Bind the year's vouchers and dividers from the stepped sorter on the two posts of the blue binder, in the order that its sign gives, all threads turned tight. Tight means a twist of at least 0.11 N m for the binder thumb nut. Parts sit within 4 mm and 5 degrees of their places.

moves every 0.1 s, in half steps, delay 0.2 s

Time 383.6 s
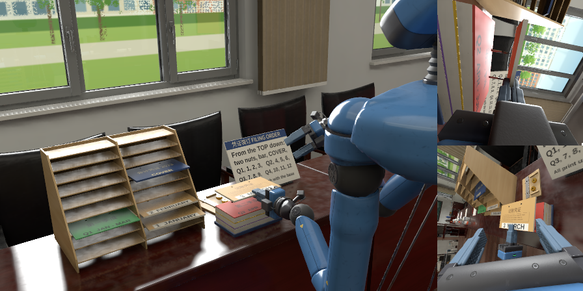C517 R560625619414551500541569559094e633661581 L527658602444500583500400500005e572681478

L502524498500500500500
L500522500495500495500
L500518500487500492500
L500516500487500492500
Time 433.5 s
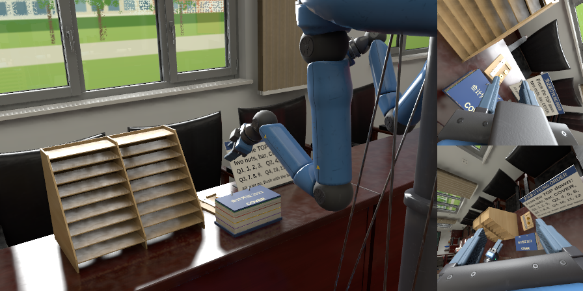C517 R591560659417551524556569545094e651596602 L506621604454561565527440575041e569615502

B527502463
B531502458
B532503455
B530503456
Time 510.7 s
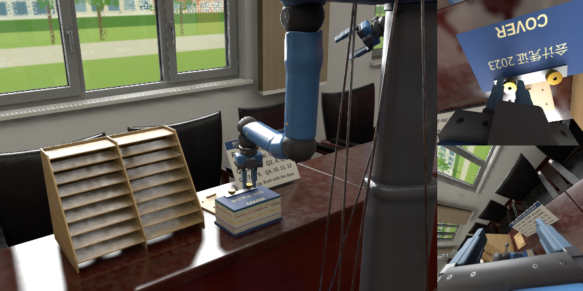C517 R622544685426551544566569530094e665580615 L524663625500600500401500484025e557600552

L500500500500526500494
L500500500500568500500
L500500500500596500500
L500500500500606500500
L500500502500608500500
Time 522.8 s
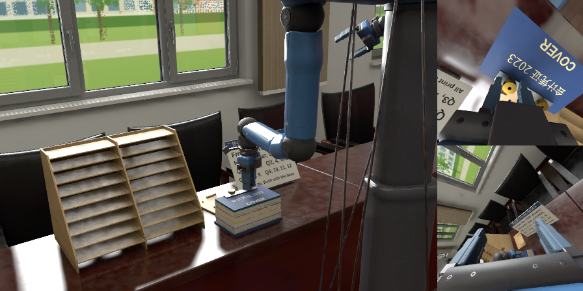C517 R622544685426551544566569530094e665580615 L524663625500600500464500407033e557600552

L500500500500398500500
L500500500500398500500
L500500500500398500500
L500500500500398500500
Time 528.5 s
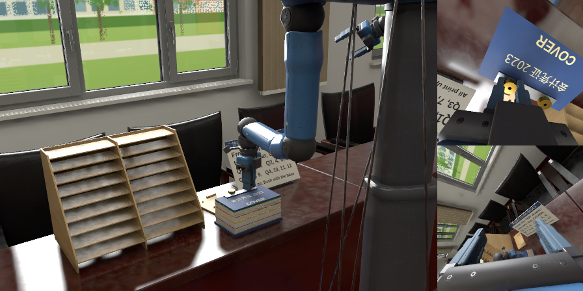C517 R622544685426551544566569530094e665580615 L524663625500600500439500421024e556600552

hold
L500498498
hold
hold
hold
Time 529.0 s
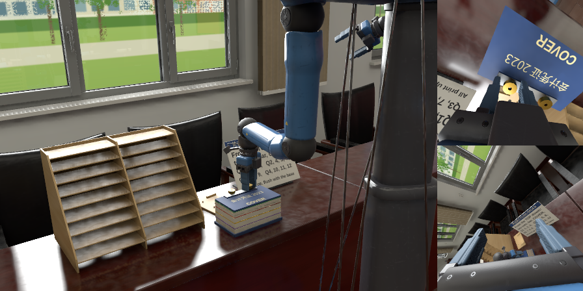C517 R622544685426551544566569530094e665580615 L524663625500600500438500422038e557600552

L500484500
L502468500500500500540
L508456499500504500540
L517448495500508500540
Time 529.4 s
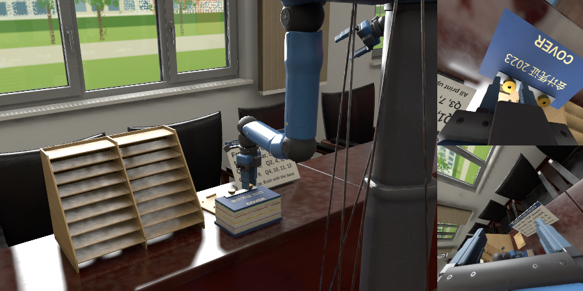C517 R622544685426551544566569530094e665580615 L524660625500600500438500422038e557600552

L539442488500514500540
L558440483500520500540
L562442482500520500537
L560450484500518500500
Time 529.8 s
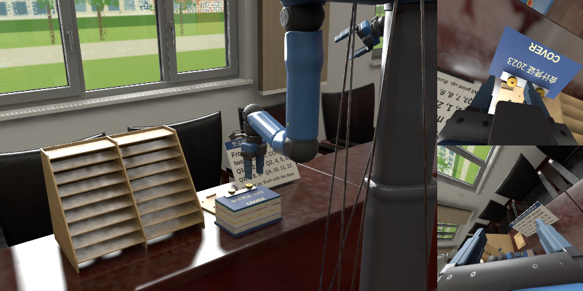C517 R622544685426551544566569530094e665580615 L534646622500600501428500430079e558600548

L547464488498514500500
L530476493498508500500
L513490496
L502498498500502498500
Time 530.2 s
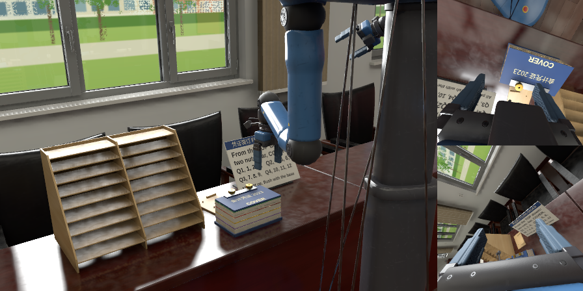C517 R622544685426551544566569530094e665580615 L542639620499600500423499436094e558599544

hold
hold
hold
hold
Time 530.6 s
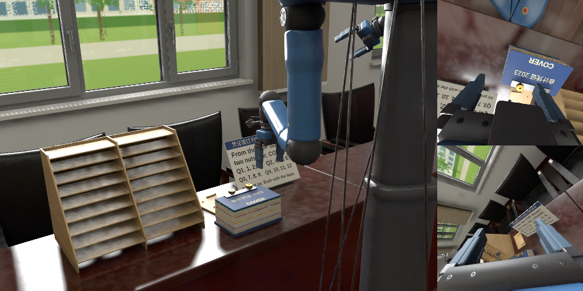C517 R621544685426551544566569530094e665580615 L543639620500600500422500437094e558599544

hold
hold
hold
hold
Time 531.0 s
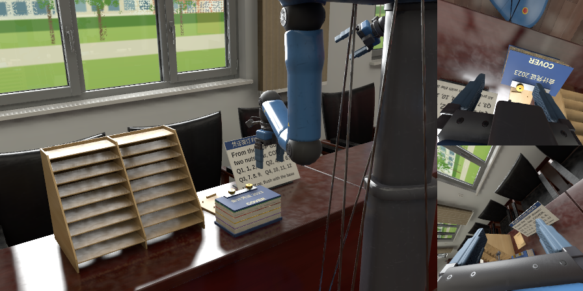C517 R622544685426551544566569530094e665580615 L543639620500600500422500437094e558599544

hold
hold
hold
hold
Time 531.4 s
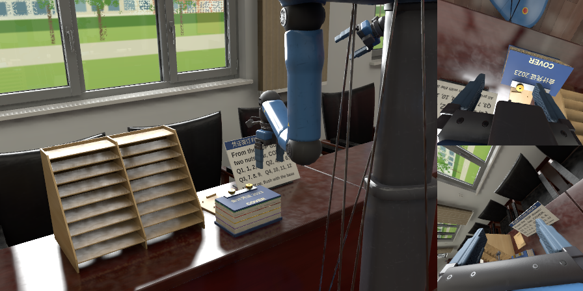C517 R622544685426551544566569530094e665580615 L543639620500600500422500437094e558599544

done
